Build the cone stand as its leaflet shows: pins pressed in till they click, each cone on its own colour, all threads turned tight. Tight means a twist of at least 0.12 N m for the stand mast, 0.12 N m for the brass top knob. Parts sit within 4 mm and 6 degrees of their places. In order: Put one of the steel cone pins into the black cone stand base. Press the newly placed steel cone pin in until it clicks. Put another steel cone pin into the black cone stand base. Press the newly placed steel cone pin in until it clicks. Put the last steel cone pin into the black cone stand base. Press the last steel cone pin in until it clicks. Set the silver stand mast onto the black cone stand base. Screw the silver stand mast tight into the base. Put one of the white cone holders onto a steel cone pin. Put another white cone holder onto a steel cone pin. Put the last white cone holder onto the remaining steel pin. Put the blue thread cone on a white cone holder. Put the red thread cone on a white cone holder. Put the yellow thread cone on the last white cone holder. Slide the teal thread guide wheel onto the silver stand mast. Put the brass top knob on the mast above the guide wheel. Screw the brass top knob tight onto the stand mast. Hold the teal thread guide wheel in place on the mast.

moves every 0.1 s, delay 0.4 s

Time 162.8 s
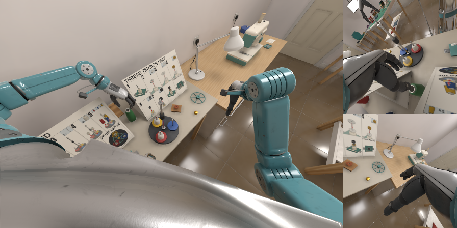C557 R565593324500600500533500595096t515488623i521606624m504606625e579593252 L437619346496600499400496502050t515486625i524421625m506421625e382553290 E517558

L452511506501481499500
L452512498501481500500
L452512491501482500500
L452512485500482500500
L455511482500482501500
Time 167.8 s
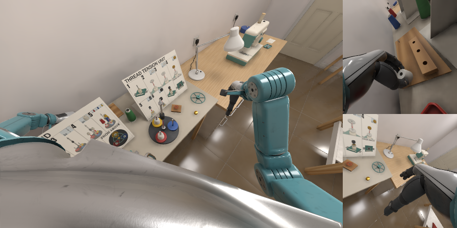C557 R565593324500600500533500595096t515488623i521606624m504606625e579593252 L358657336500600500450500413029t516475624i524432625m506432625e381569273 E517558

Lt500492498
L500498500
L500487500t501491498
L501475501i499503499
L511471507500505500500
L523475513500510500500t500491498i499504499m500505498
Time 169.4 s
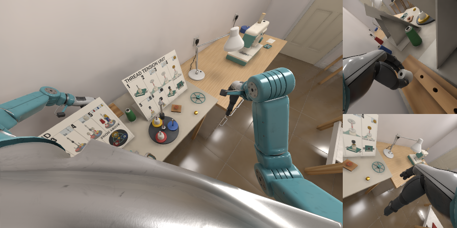C557 R565593324500600500533500595096t515488623i521606624m504606625e579593252 L390643352499600500417499444028t516475624i523432625m507432625e379561279 E517558

L548471498500516500500
L548470496500515500500
L548469495500515499500
L548469494499515499500
L547469494499515499500
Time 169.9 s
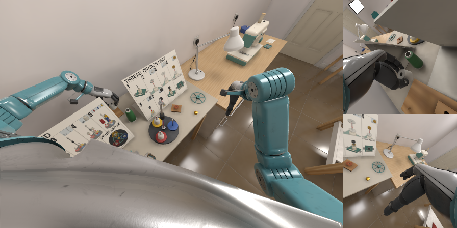C557 R565593324500600500533500595096t515488623i521606624m504606625e579593252 L417631355500600500403500475028t516475624i523432625m507432625e382561286 E517558

L547470495500515499500
L547470495500515499500e518505522
L548469494499516500500e522504525
L548469494499516500500
L548469495500515499500
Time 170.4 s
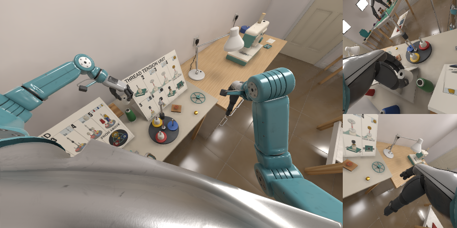C557 R565593324500600500533500595096t515488623i521606624m504606625e579593252 L442614351500600500400500503028t516475624i523432625m507432625e386561292 E517558

L547469495500515499500
L547471494500515500500e535496529
L549479492500517500500e538496527
L550489488499518499500
L546507484499518499500
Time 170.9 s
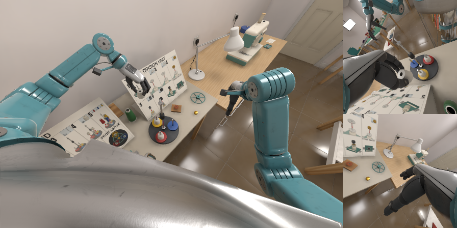C557 R565593324500600500533500595096t515488623i521606624m504606625e579593252 L470596347500600500406500534028t516475624i523432625m507432625e403563308 E517558

L540524482500518500500
L532538480500517500500
L526545480500515499500
L522549481500513499500
L518549484501511500500
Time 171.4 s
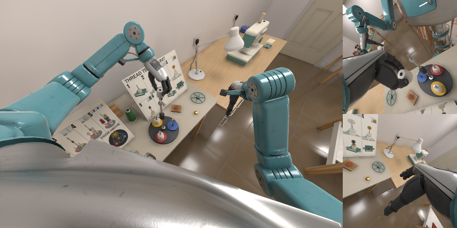C557 R565593324500600500533500595096t515488623i521606624m504606625e579593252 L492593341500600499420500560028t516475624i523432625m507432625e420564317 E517558

L510546490501507500500
L504540497
L500533500
L499527500
L500515500
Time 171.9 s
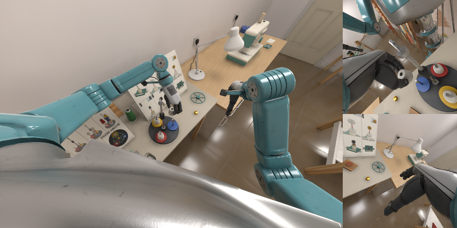C557 R565593324500600500533500595096t515488623i521606624m504606625e579593252 L505618331500600500437500578028t516475624i523432625m507432625e433574315 E517558

L500506500
hold
L500500500
hold
hold
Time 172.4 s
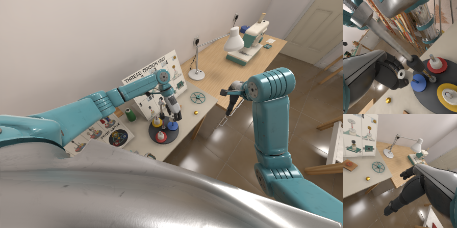C557 R565593324500600500533500595096t515488623i521606624m504606625e579593252 L505632331500600500438500579028t516475624i523432625m507432625e436579311 E517558

hold
L500501501
L500503501
L501504500
L500506500
L500506500
L500504500
hold
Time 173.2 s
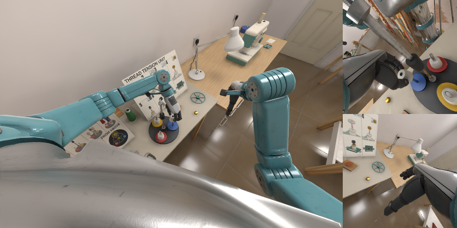C557 R565593324500600500533500595096t515488623i521606624m504606625e579593252 L505633331500600500438500578028t516475624i523432625m507432625e437579311 E517558

hold
L500511500
L500524500
L500533499
L501534500
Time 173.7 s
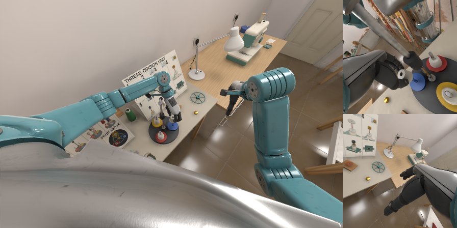C557 R565593324500600500533500595096t515488623i521606624m504606625e579593252 L505635331500600500438500578028t516475624i523432625m507432625e437580311 E517558

L501528500
L500520500
L500510500
L500503500
hold
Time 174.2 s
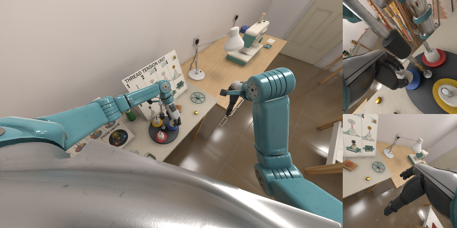C557 R565593324500600500533500595096t515488623i521606624m504606625e579593252 L505649331500600500438500578028t516475624i523432625m507432625e442583308 E517558

hold
Lt500495499i500502500m499503499
L500499500t501500500i500500501m500501500
L500498500t500501500i500499500m500499500
L500496500t500502500i500498500m501498500
L500486500t500502500i500497499m500497500
L500474500t500503500i500497500m500497500
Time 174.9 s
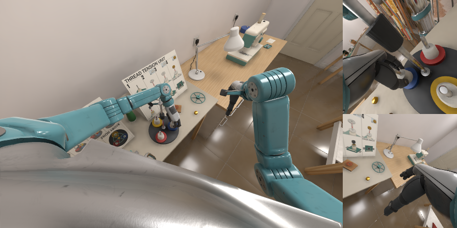C557 R565593324500600500533500595096t515488623i521606624m504606625e579593252 L505652331500600500438500578029t516476624i524432625m506432625e443584308 E517558

L500461501t500508500i500491500m500491500
L499452502499498500500t499510500i500489500m500488500
L495449507498492499500i500491500
L490450511498487498500
L487451514497483498500i500498500
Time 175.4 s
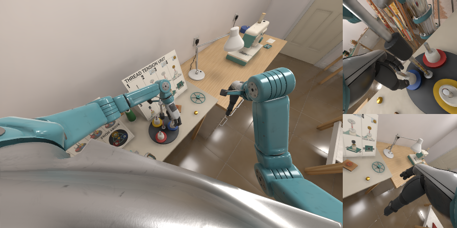C557 R565593324500600500533500595096t515488623i521606624m504606625e579593252 L505641331500600500438500578038t516480624i524427625m507427626e439582309 E517558

L486453515497482498500
L483456516498482497500
L480460517498482497500
L474466518498482497500
L470471519498482497500
